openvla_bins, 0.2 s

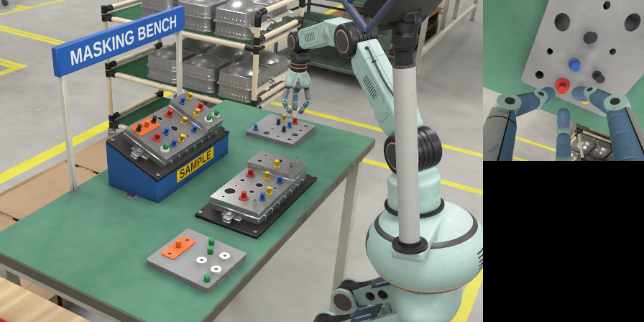R 196 -190 2255, -3 89 46, -83 -28 48, 27, tips 0 -21 147, 19 11 147, -19 11 146. Base. Camera 949, 4 -88 -46

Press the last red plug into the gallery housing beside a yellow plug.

128 133 132 127 128 129 49 128 128 128 128 128 128 128 128 128 128 128 128
